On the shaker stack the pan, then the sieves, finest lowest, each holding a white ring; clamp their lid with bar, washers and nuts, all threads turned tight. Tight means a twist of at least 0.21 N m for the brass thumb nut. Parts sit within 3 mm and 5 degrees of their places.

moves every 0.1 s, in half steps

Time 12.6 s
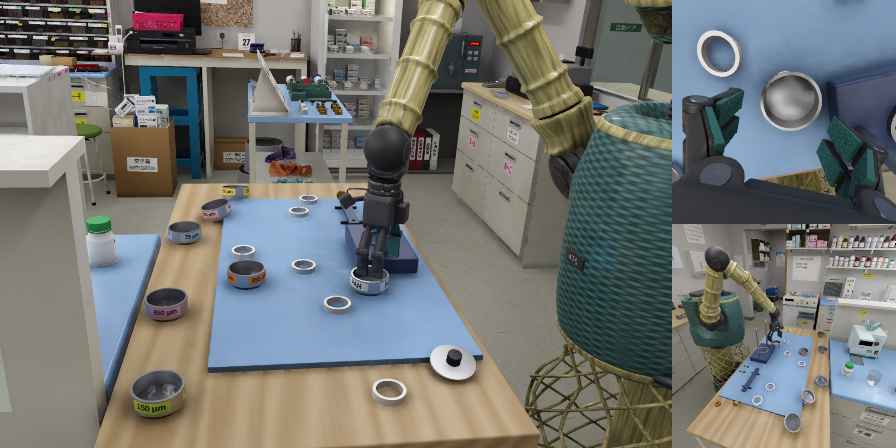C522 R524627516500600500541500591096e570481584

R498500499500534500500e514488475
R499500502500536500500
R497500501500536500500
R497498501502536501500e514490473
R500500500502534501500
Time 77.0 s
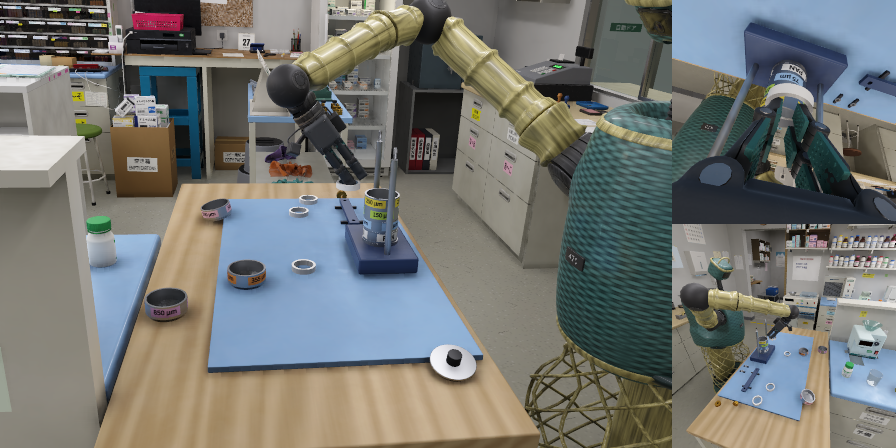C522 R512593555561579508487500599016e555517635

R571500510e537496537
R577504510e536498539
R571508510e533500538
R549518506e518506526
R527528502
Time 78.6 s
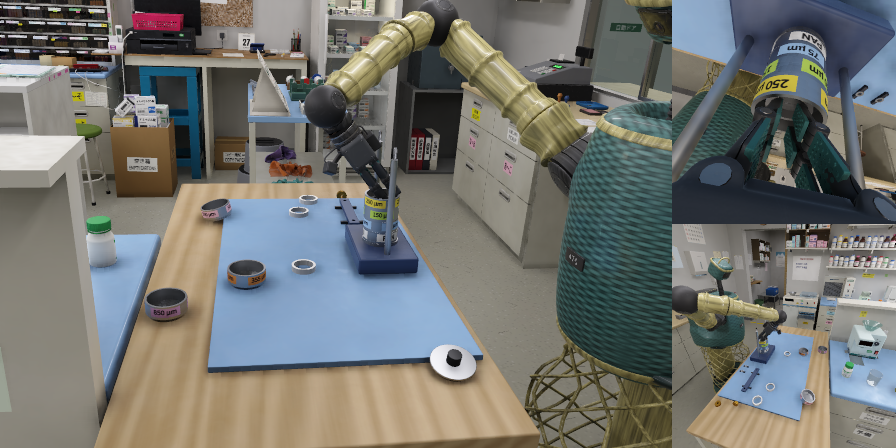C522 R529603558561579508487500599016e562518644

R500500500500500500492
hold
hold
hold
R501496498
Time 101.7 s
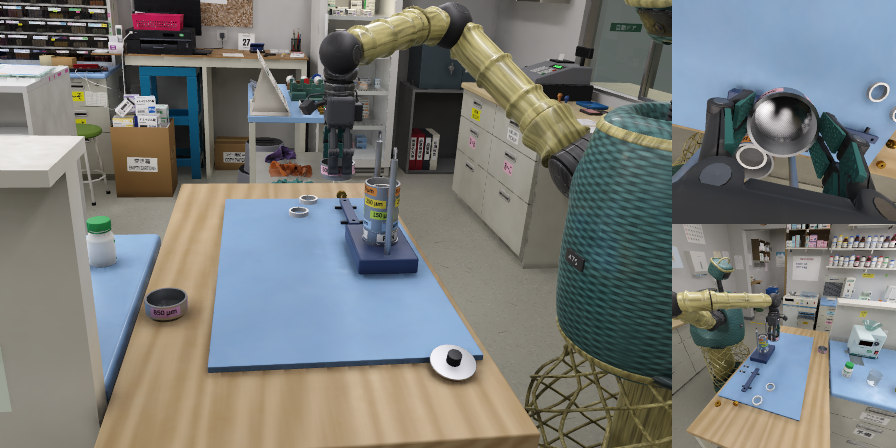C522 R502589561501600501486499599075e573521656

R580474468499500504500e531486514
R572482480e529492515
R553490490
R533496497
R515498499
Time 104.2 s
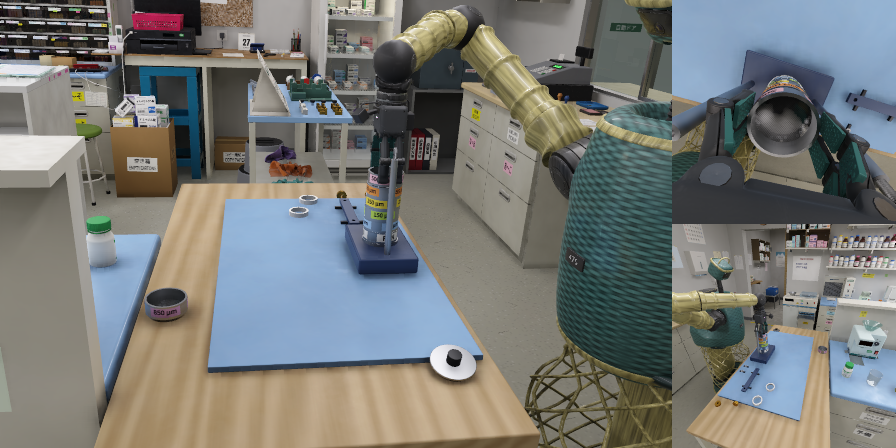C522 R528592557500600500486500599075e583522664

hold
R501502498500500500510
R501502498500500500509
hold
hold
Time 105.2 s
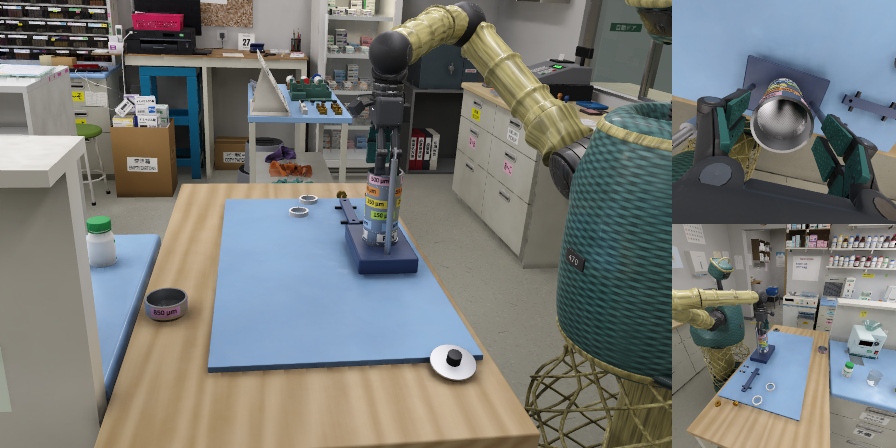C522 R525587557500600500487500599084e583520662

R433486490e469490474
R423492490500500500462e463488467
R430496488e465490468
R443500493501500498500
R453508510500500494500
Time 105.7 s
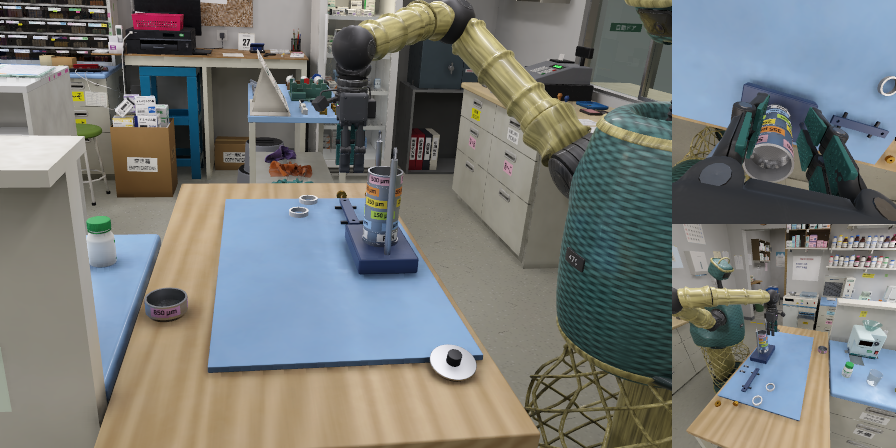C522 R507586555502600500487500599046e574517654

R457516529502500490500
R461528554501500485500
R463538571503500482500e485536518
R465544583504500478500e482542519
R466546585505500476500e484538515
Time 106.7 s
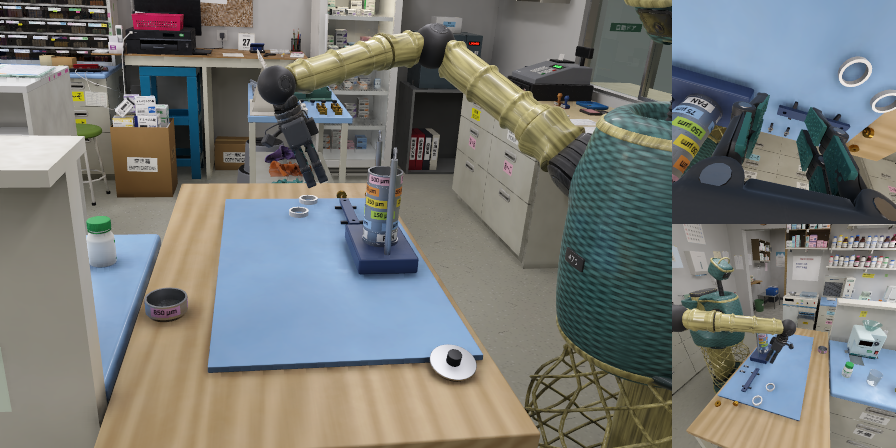C522 R488608596543590505487501599046e564534658

R470546587505498476500e470524489
R471550583504498478500e468500471
R473552577504500478500e464480452
R479548562504500482500e464490459
R482546547505498487500e468500467
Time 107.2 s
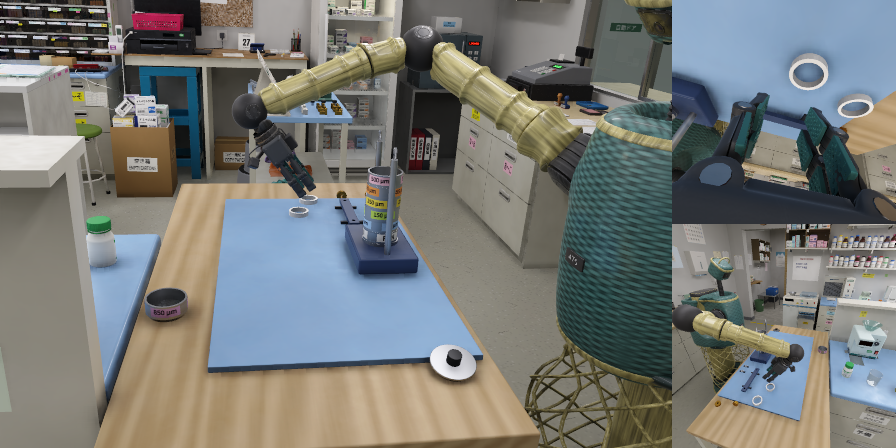C522 R482620615559581507487501599046e555535650

R489540528e476498474
R495530513e486494480
R501512503
hold
R501498498
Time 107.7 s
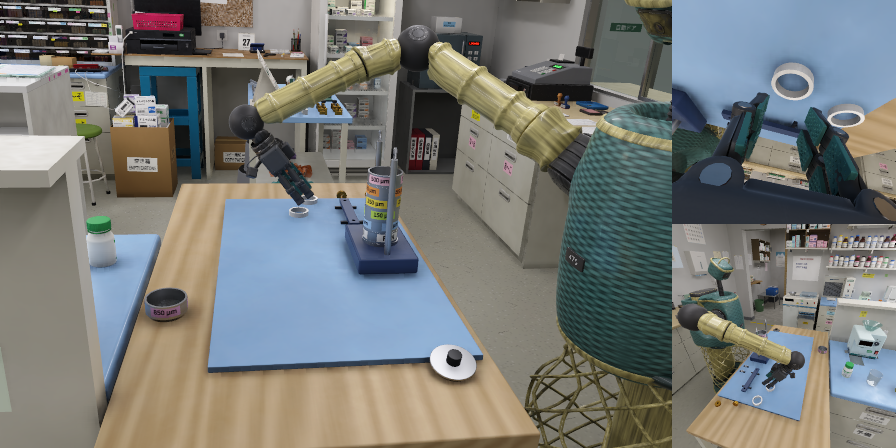C522 R480627620561579508486500599046e552535646

hold
R501500498500500500462
R501506498
R501514498
R501522498
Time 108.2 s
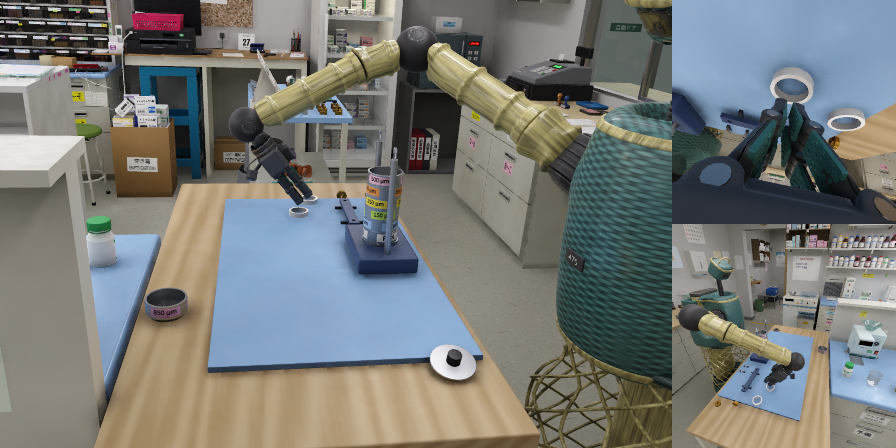C522 R480629620561579508486500599007e551535646

R503524499
R503524497
R501520496
R501514498
R500510500
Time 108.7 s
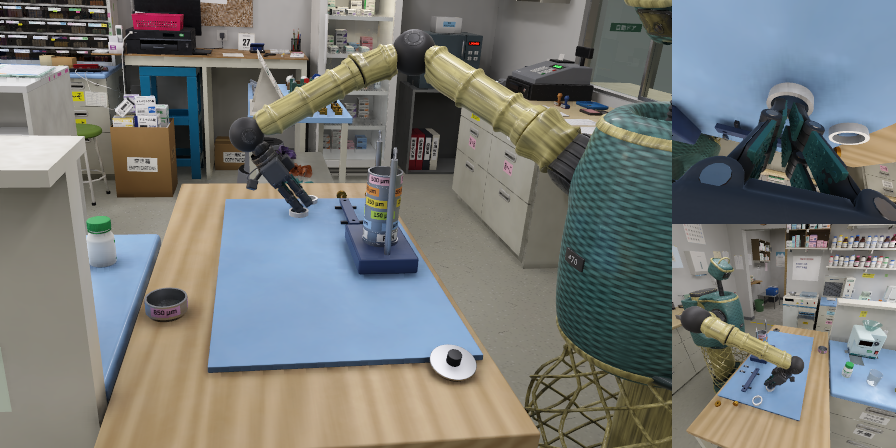C522 R480635619561579508486500599007e550537646

hold
R501502498500500500511
hold
hold
hold
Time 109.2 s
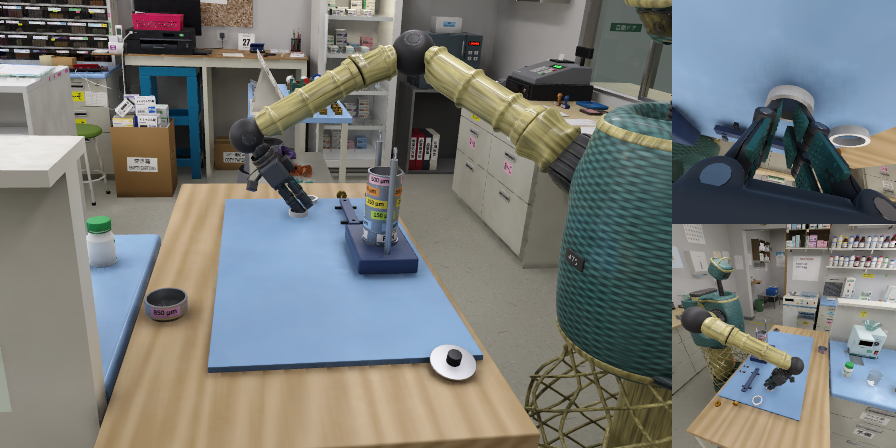C522 R480635619561579508486500599016e550538646

R501496498
R501482496
R504464491e509488504
R508446478e515476501
R514434463e517466496
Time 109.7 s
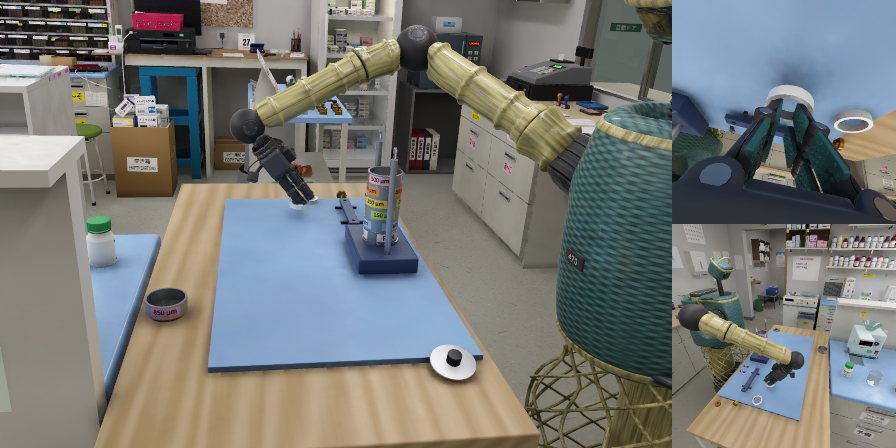C522 R481627616561579508486500599016e552535646

R520428441e517460489
R527430429e514460486
R530432421e513458482
R530436415e510460478
R530440413e507462475
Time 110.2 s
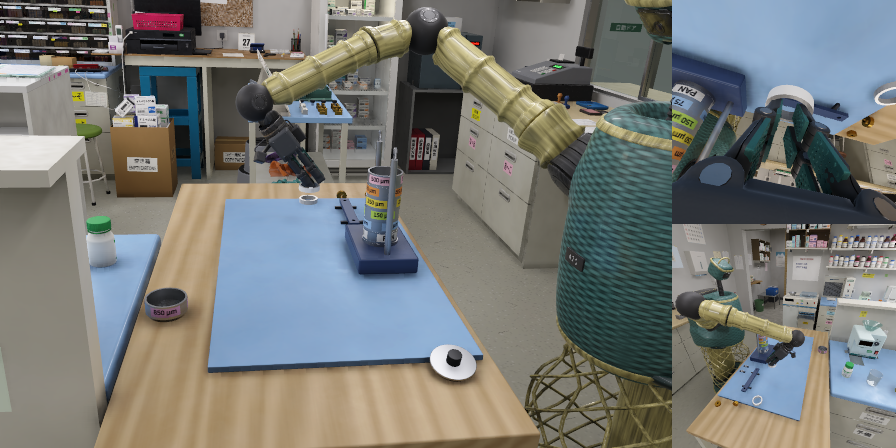C522 R489609596560579509486500599016e555524642

R530442413e506462472
R530444413e505464470
R530442413e506464468
R530442413e504464465
R530440413e505462463
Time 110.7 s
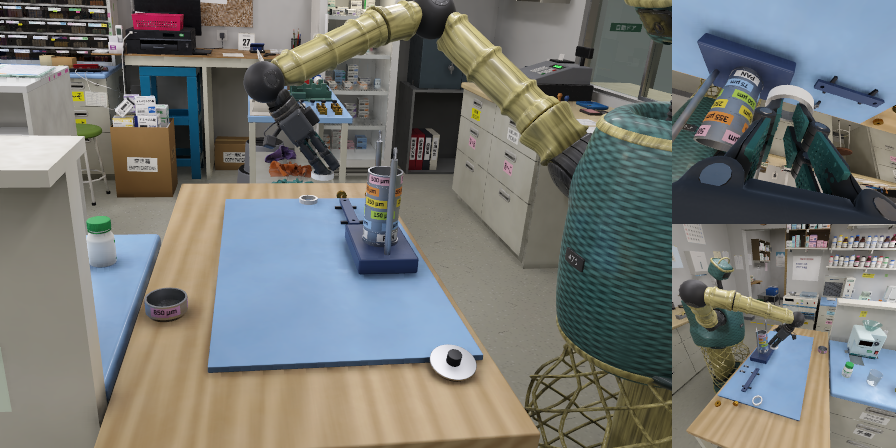C522 R497594573560579509486500599016e557513634

R534444415e505464463
R537446420e508464467
R539452431e512468473
R539462446e515474484
R541478471e519484501
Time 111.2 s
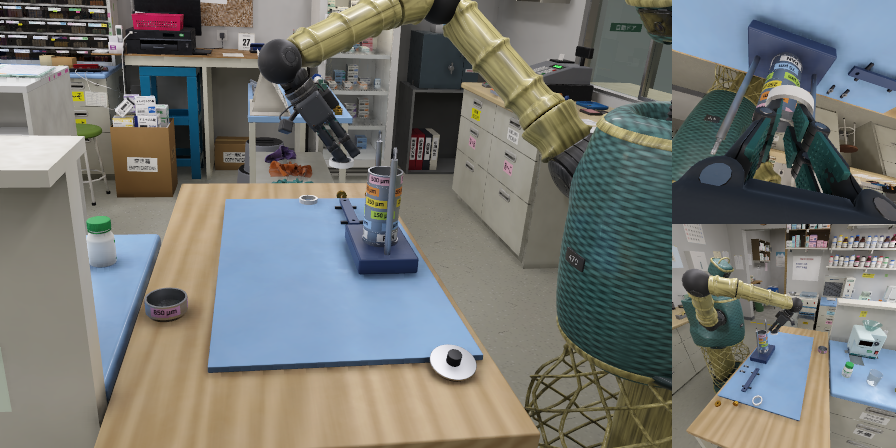C522 R507581555560579509486500599016e560504625

R548490492e524488515
R562498504e535492532
R574500508e541492539
R576504509e541494539
R565508509e534498534
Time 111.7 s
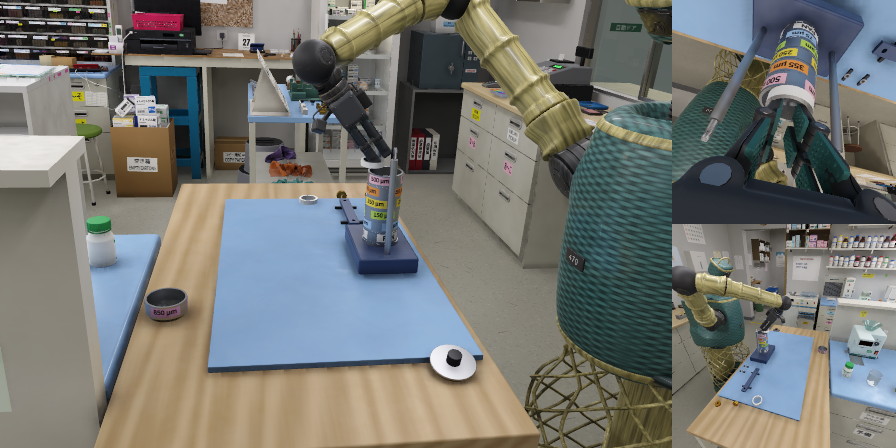C522 R525581557561579508486500599016e570501633

R543520505e517504523
R521528501
R506532500
R500528500
R500518500
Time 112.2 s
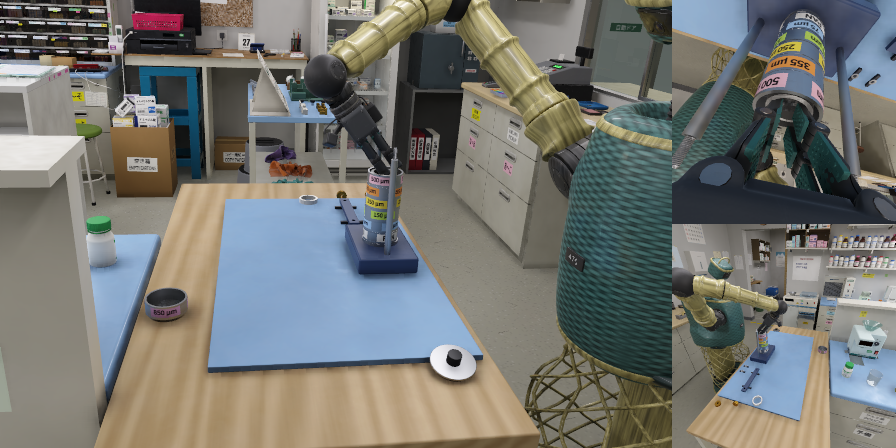C522 R529589558561579508486500599016e571503636

R501506498
hold
hold
hold
R504504500
R508508501
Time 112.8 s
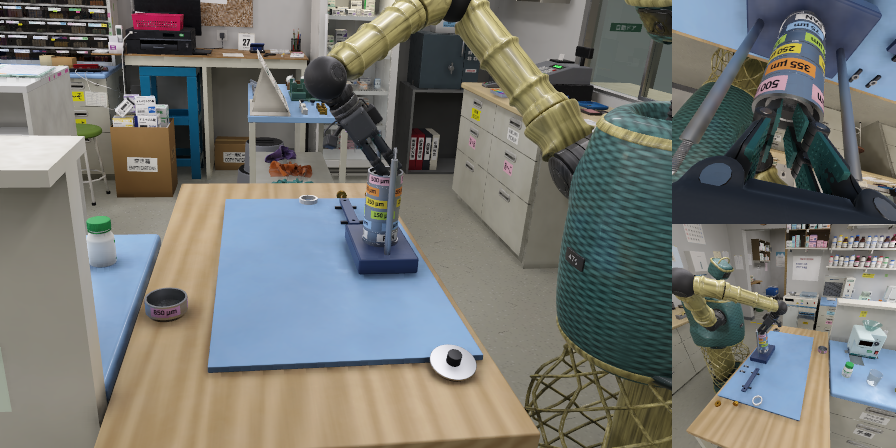C522 R529589558561579508486500599016e571503636

R506508500
hold
hold
R501500498500500500491
hold
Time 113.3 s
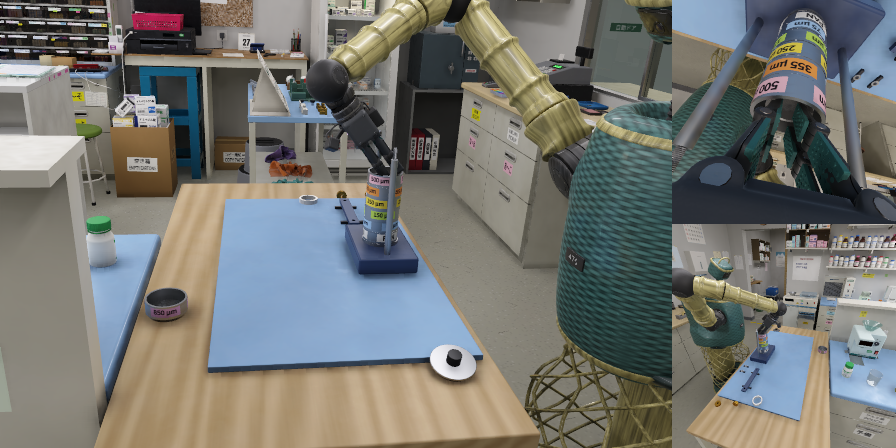C522 R530591558561579508486500599014e571503637

hold
hold
R500496500
R500482500
R500468500
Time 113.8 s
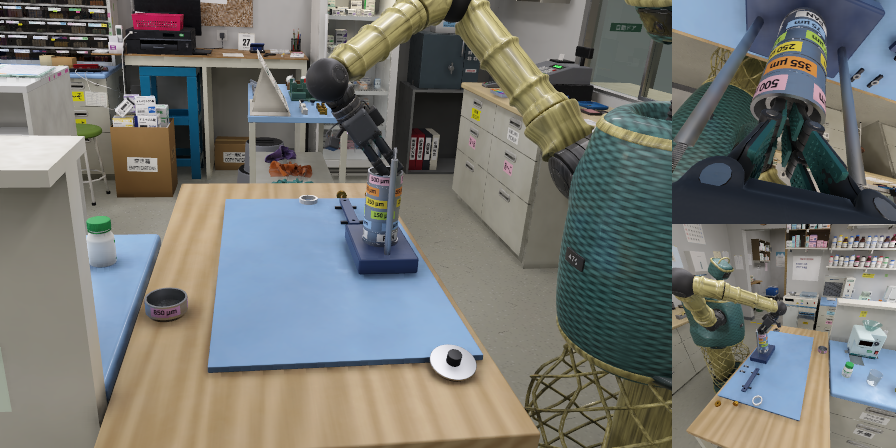C522 R530589558561579508486500599007e571503637

R493460497e507492498
R481462495e498496493
R458476493e481498478
R435490486500500500540e465502463
R419506472501500503540e449506449
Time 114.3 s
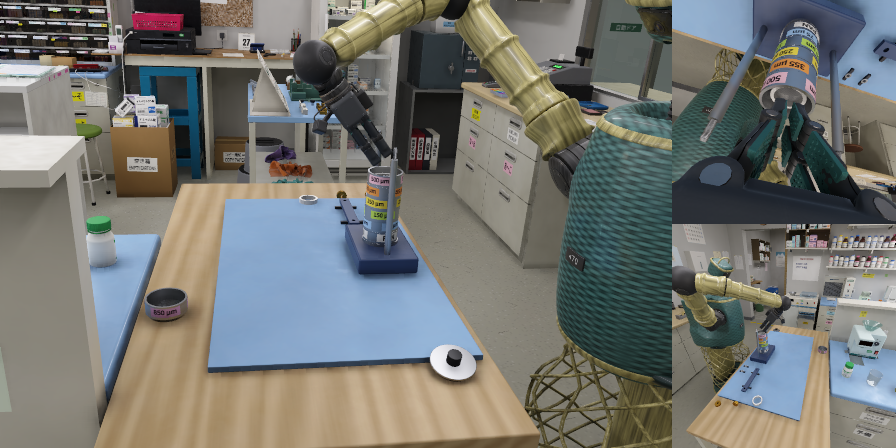C522 R521581556561579508486500599007e568502632

R413520459500500506540e440510439
R412530450498500510540e442512438
R416534445499500515540e447512437
R417538441498500516540e450514439
R417538441497500518526e452516439
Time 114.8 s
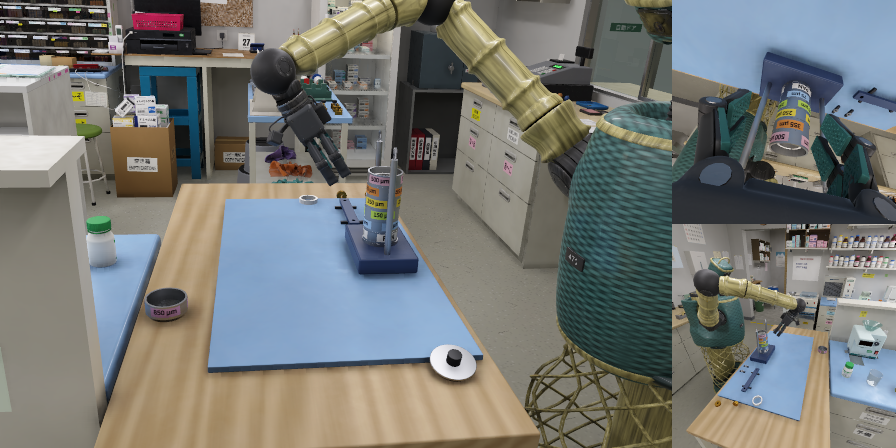C522 R498589543553584507486500599091e553505615

R417540441497500520500e456518441
R417540441497500520500e458518441
R417538441497500520500e458520441
R416538440496502522500e460522442
R417540441498502523500e464524442
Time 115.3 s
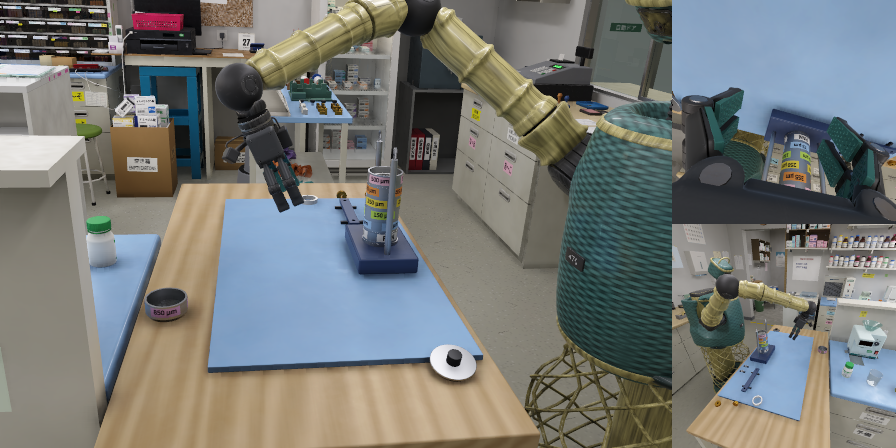C522 R475599528539592505486500599096e541510599

R417540441498500523500e465526440
R417538441496500522500e465528440
R416538440496500522500e467532441
R417538443496500522500e465536440
R417538443497500520500e467538439
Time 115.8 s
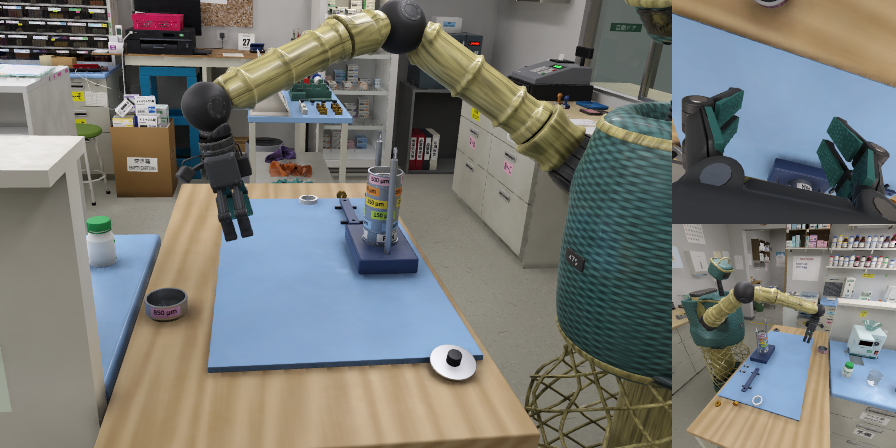C522 R453609512521598503486500599096e532519582

R417538441497500520500e468540437
R417540441499500521500e469546435
R419544444499500521500
R422546445497500518500
R435548456496500516500
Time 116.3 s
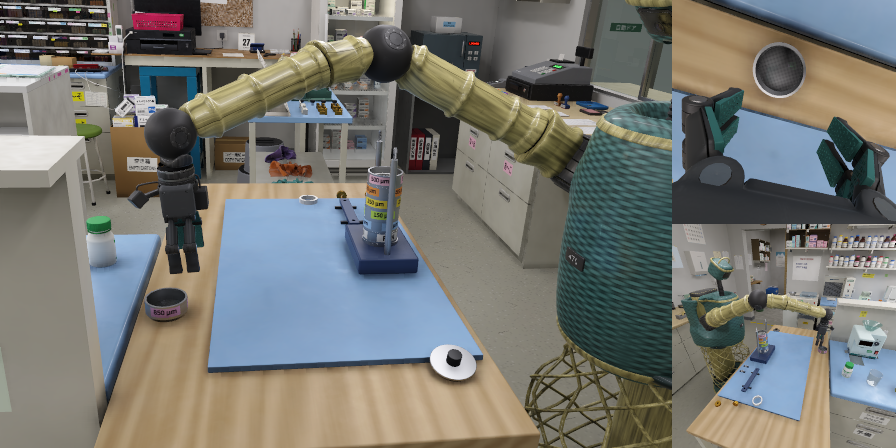C522 R431620497506600501486500599096e523533564

R451548466498502512500
R471540481499502508500
R486530491
R497516497
hold
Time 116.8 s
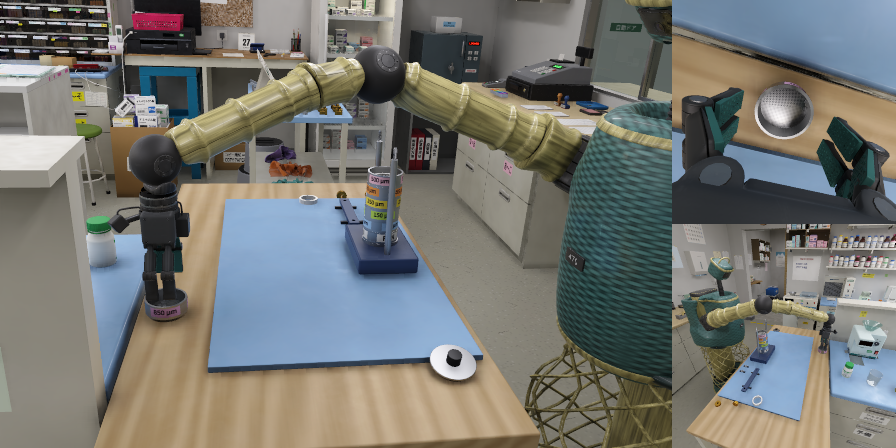C522 R424630492501600500487500599096e520541557

hold
R500498500
hold
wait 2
R499500502
hold
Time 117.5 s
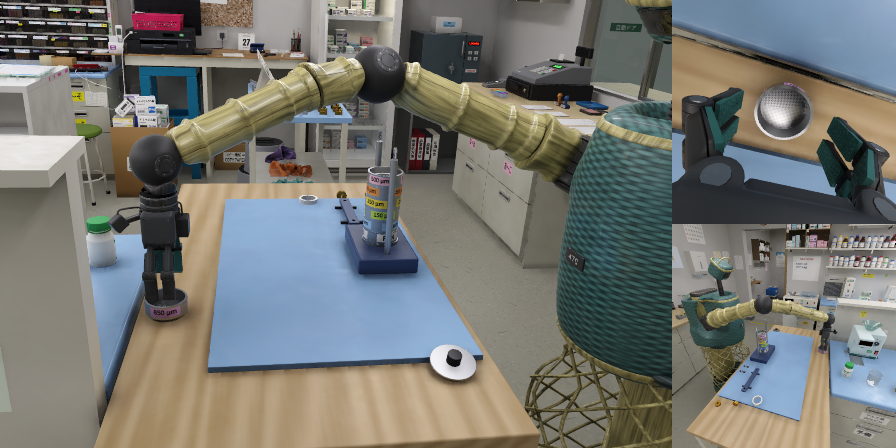C522 R424630492500600500487500599096e520541557

hold
hold
R503510499500500500496
R503522499
R501530498
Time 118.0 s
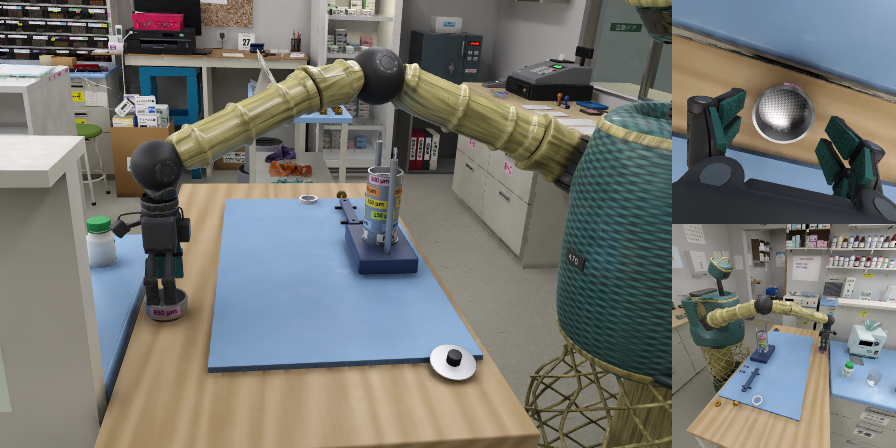C522 R424633492500600500487500599092e520541557

R499530497
R501524498e494516504
R500518500
hold
R500502500
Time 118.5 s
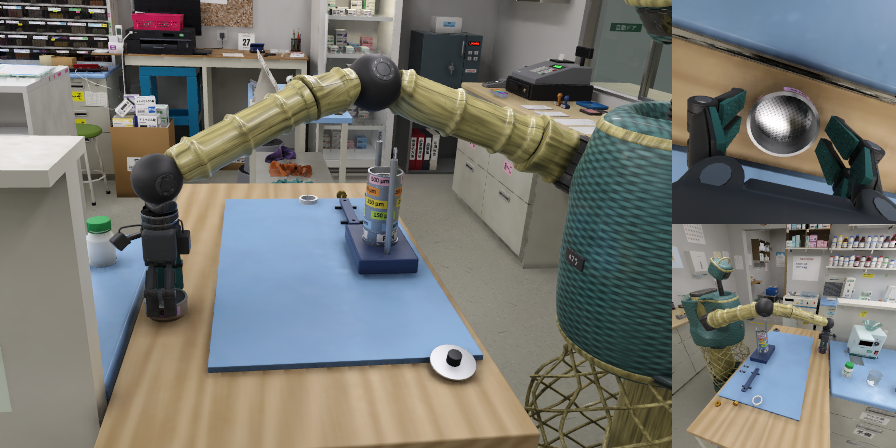C522 R424638492500600500487500599092e519545558

R503500499499498502475
hold
R500498500500500500500
hold
R501498498
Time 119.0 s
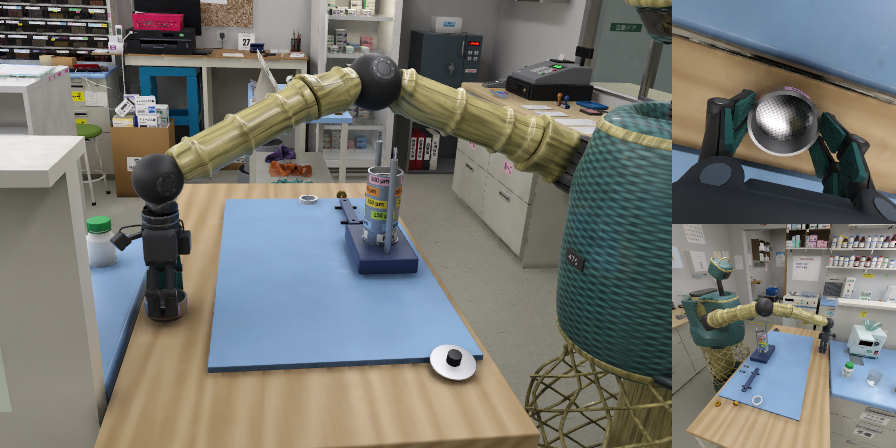C522 R424638492500600500486500599075e519544558

R503482503
R510464508
R524444515
R541434526
R557432543500500500490
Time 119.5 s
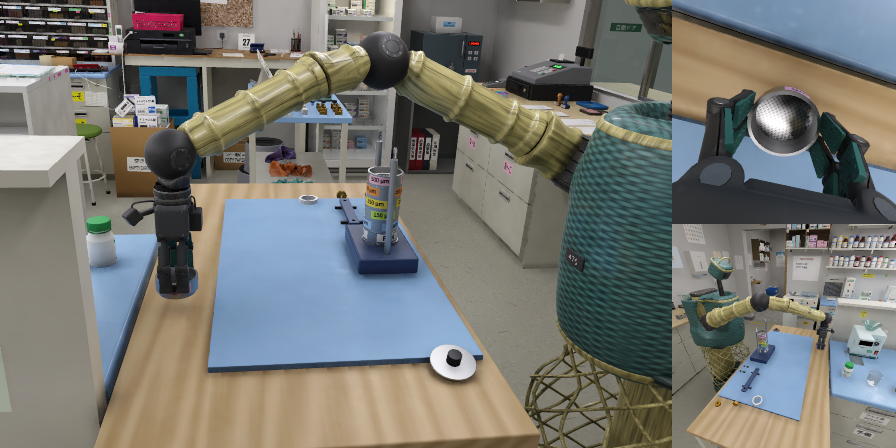C522 R430626497499600500486500599075e523534563

R570436552e540422577
R577444557e544428583
R581450558e547432580
R581452558
R582450561
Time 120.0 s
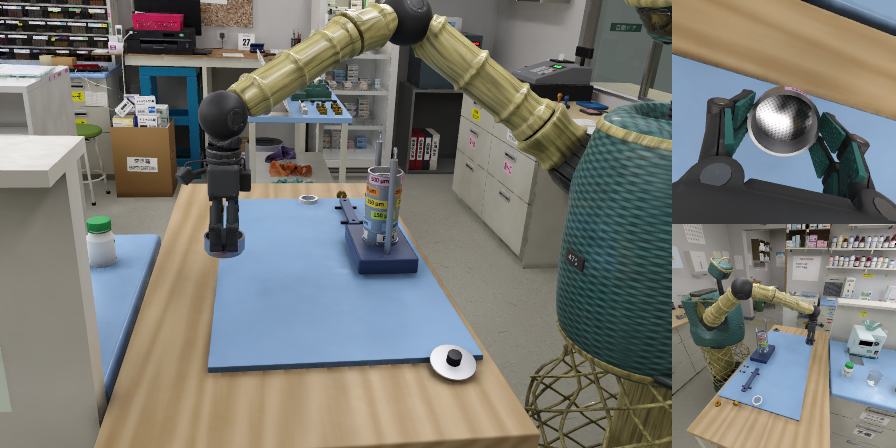C522 R451612512499600500487500599075e535514584

R582450561
R583452559e560452574
R581454558e561458576
R580452560e564460573
R582450561e568462570
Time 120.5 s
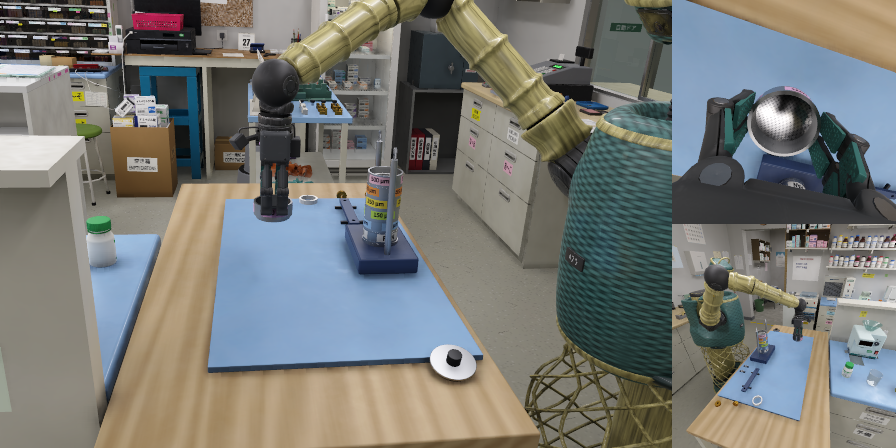C522 R473599528499600500487500599075e553500604

R583452559e571468572
R580452560e572472570
R580454560e574476570
R583452559e578482572
R584452560e580488571
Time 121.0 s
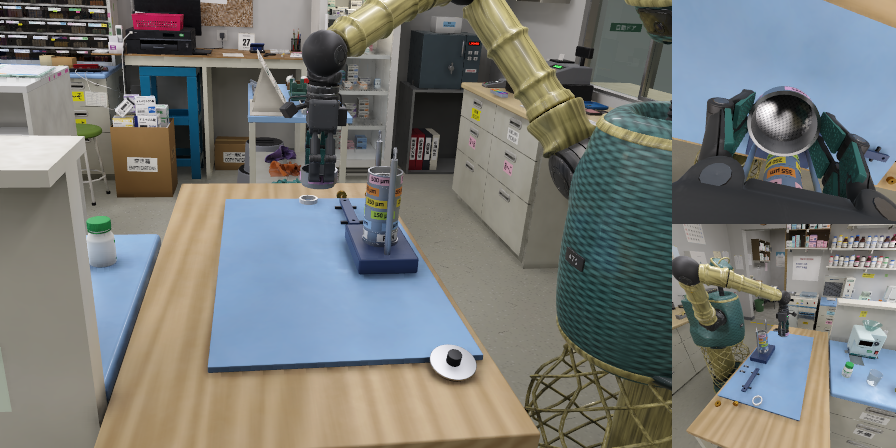C522 R495587544499600499487500599075e573493624

R586456556e581492569
R586462549e579496564
R581470541e564508563
R570478530e538532570
R552488520e512546564
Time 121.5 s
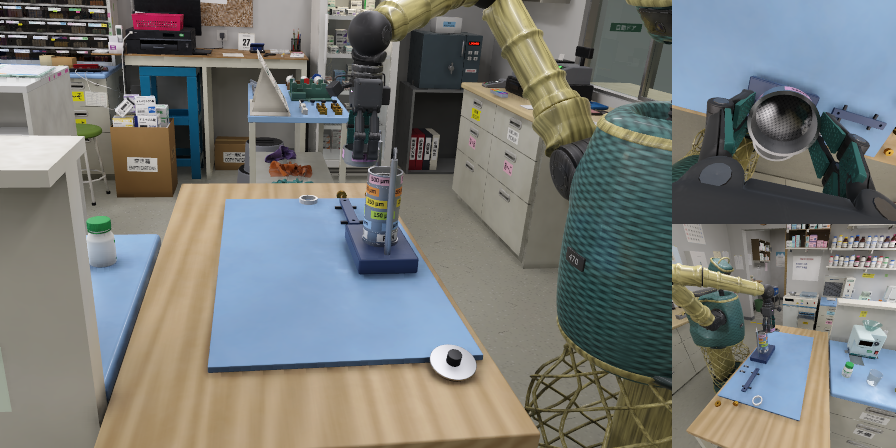C522 R515579555499600500487500599075e592494643

R534496511e499544549
R518498503e495528526
hold
R501498498
hold
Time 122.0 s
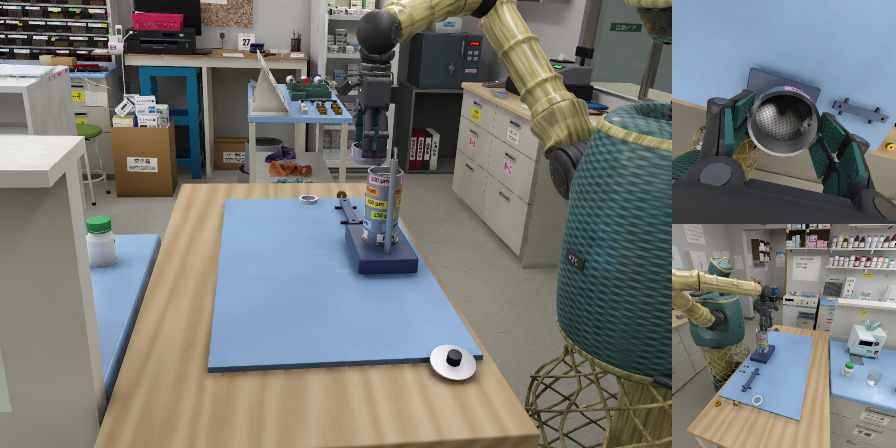C522 R519578556500600500487500599075e592501650

R502500501
R513500500499500502500e497518518
R527500502500500504500e497536537
R537506505500500506500e500548547
R540508507500500506500e504550546
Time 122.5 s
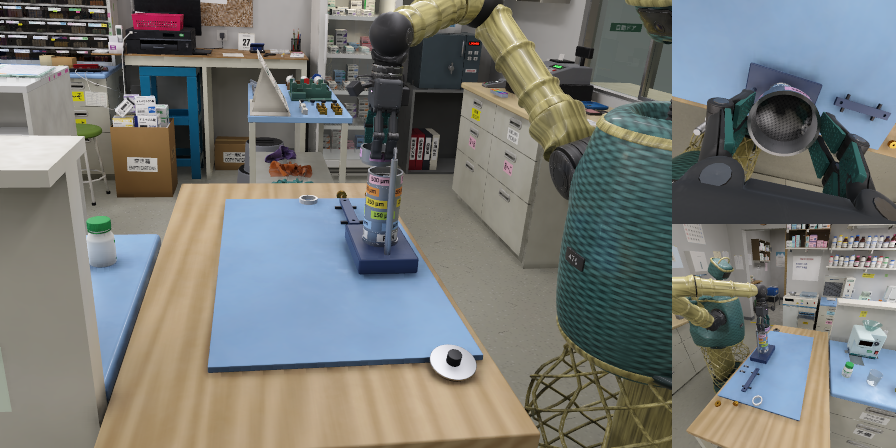C522 R525579557496600500487500599075e592507657

R533512504498500506500e501544537
R521516501499500504500e496534526
R509518499e489528517
R503516499e485524511
R504510500e488522510
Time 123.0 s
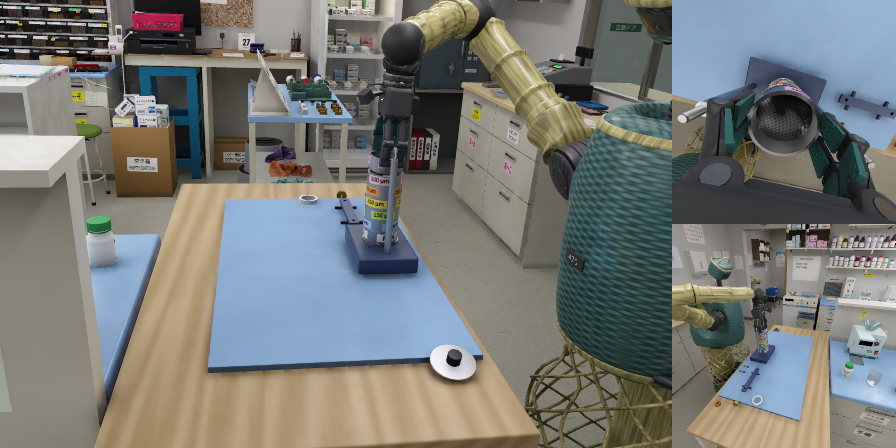C522 R529584558494600499487500599075e590516663

R506504500e491522512
Re489522511
R503502499
R499506497501500496500e487508500
R495508496501500492500
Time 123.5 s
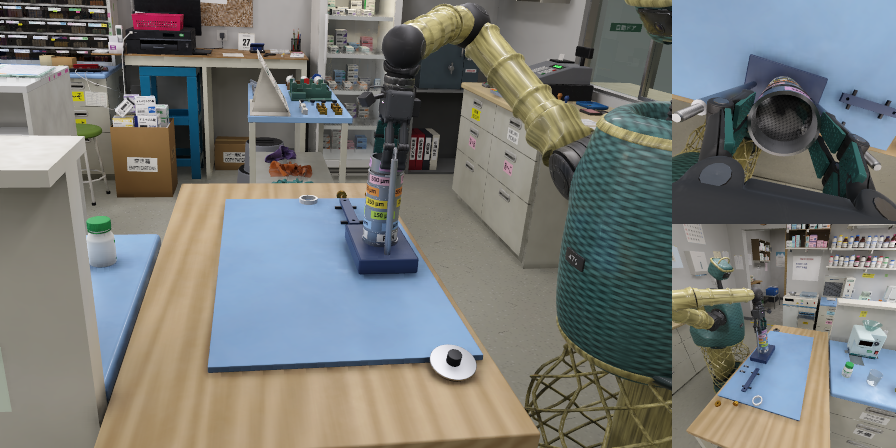C522 R529585558495600500487500599075e587521665

R493506497502500490500
R496504499501500492500
R498502499
hold
hold
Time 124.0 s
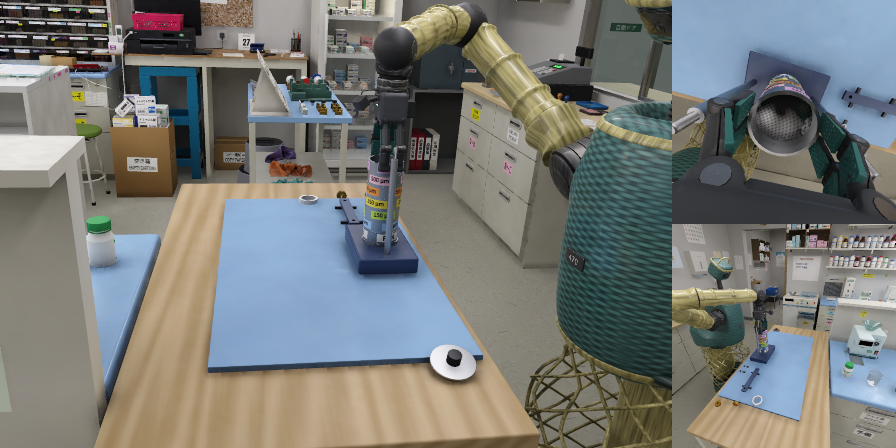C522 R528586558500600500487500599075e585520664

R501500498500500500510
R501500498500500500509
hold
hold
R500492500
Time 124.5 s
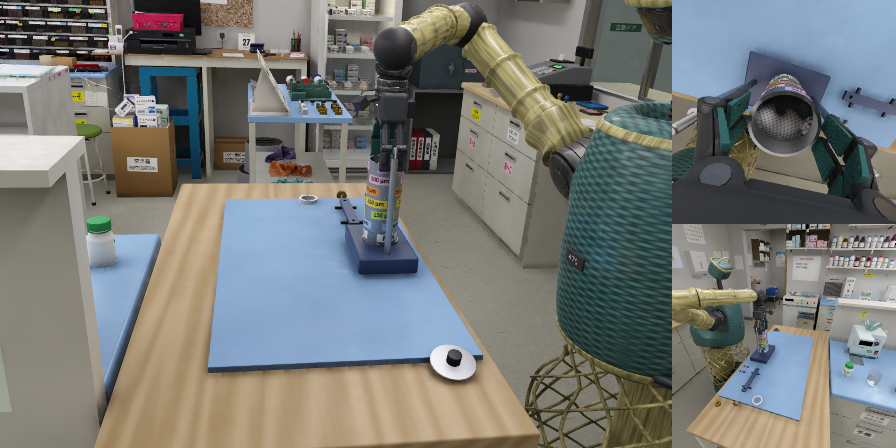C522 R528586557500600500487500599084e585520664

R498478499
R486470497
R466474494
R443484492e473488475
R425492489e461488466
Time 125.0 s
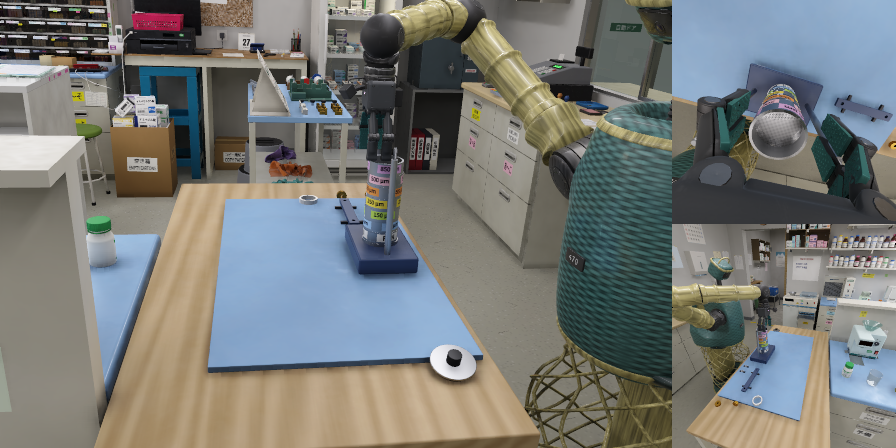C522 R519580556500600500487500599084e583517660

R423494488500500500462e460488464
R435496491501500498500e465490468
R450502503501500496500e474500479
R460512521501500496500
R466522545501500492500
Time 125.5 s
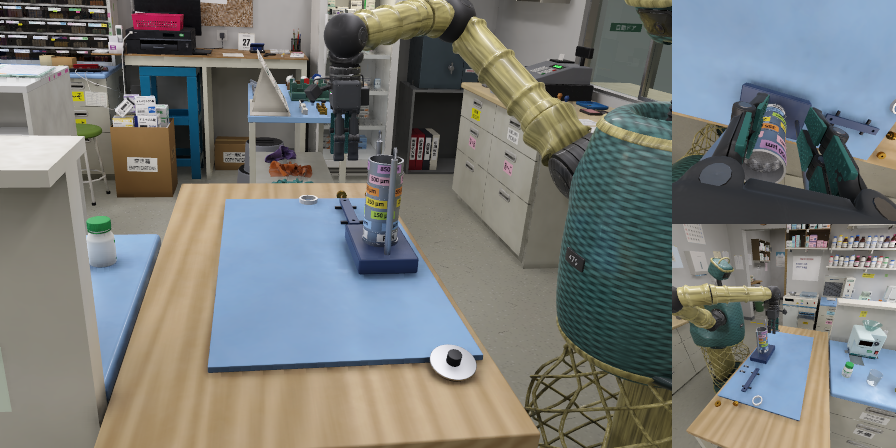C522 R505581557504600500487500599046e574516653

R470530568502500488500
R474538582503500486500e499542532
R479542590502500484500e500546534
R482542594503500482500e501542530
R482542594503500480500e499538525
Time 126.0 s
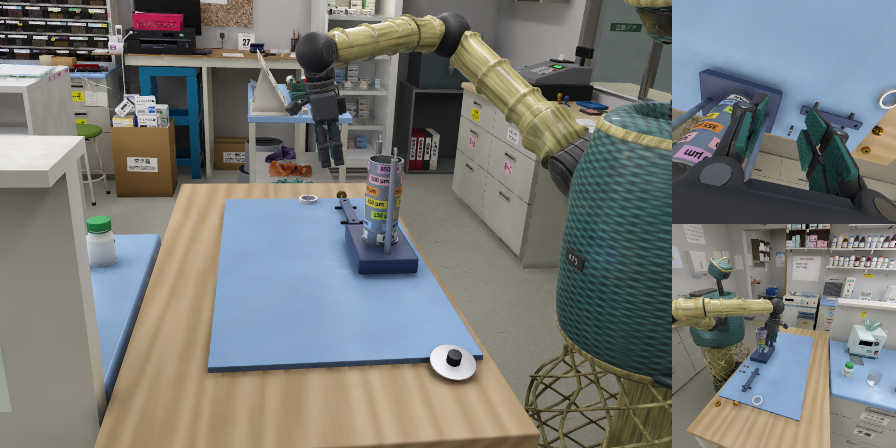C522 R498591579518598502487501599046e574527661

R482542594505500481500e498538523
R482542594505500481500e496534518
R484542594504500478500e495530513
R484540594504500478500e492528510
R482540594505498481500e492510499
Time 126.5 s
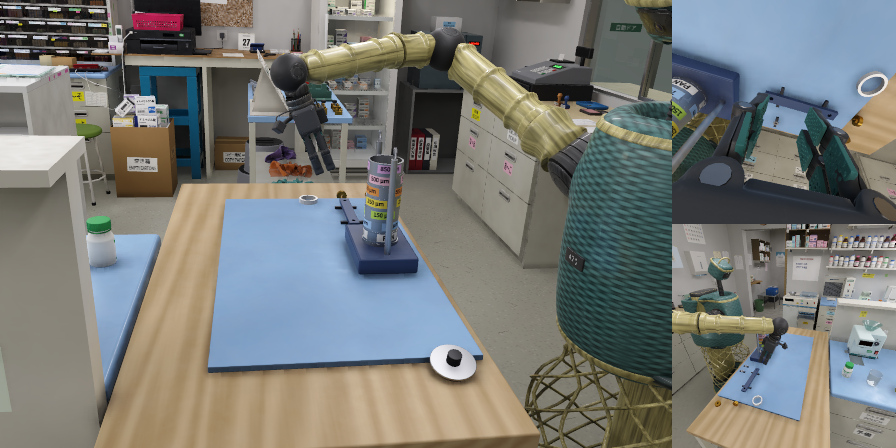C522 R493603607539592504487501599046e573536666

R483542592505498481500e490478481
R483540592505500481500e483468470
R481540591505500481500e476464461
R481544591504498482500e470466455
R481546589504498484500e465484461
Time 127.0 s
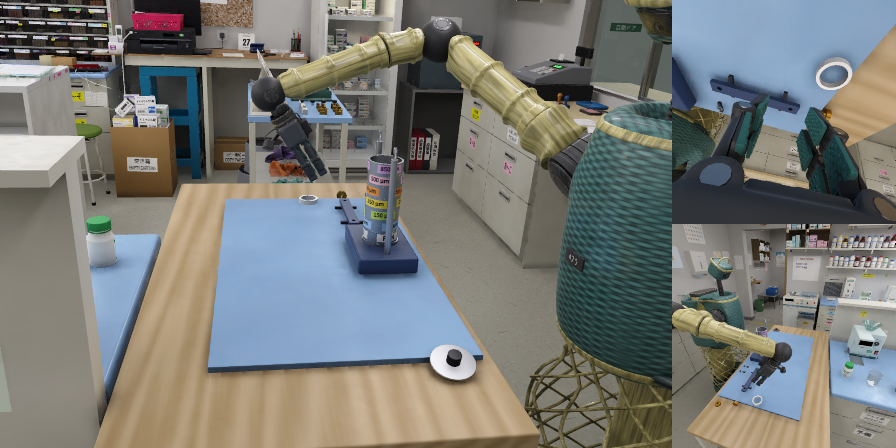C522 R488615633555583507486501599046e568530659

R484546577505500487500e460494464
R488546562504500489500e461502468
R491542541503498493500e470512482
R496534522e482516496
R499522508e492510499
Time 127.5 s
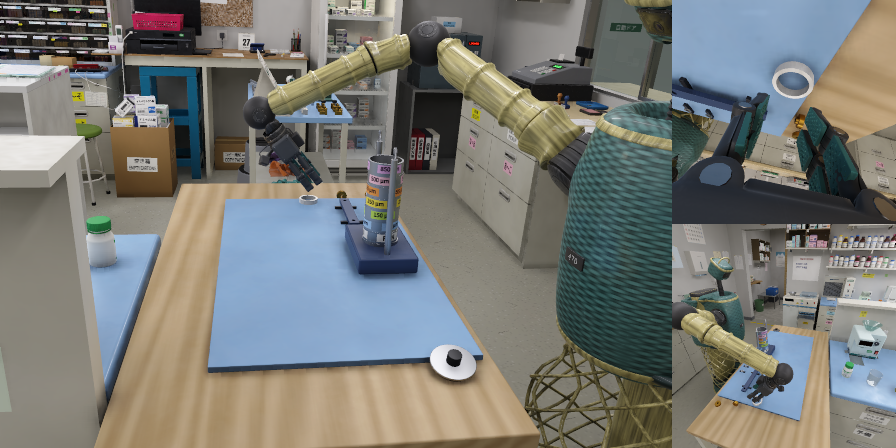C522 R485626645561579508486501599046e560532653

R500508500502500501500e498504499
hold
R501498498
hold
hold
hold
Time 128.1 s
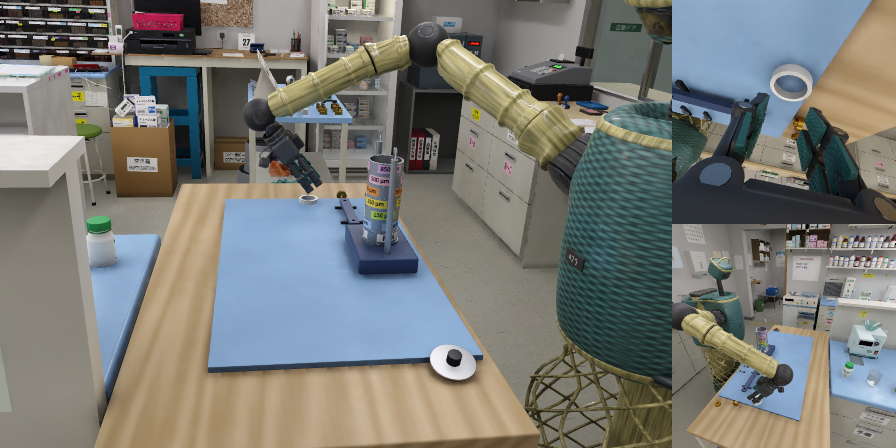C522 R485627645561579508486500599046e560533653

R501498496
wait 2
R501498498
hold
R501498498500500500462
R503506499
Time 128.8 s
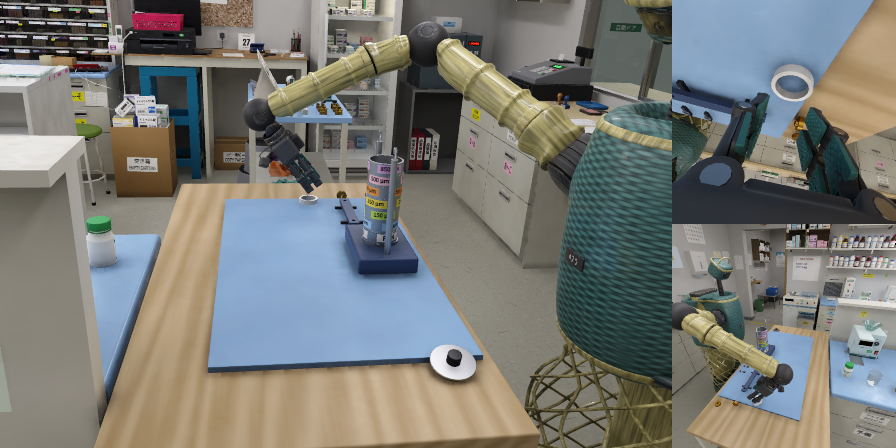C522 R485627645561579508486500599044e560533653

R503514499
R503520499
R503522497
R503522497
R503520499
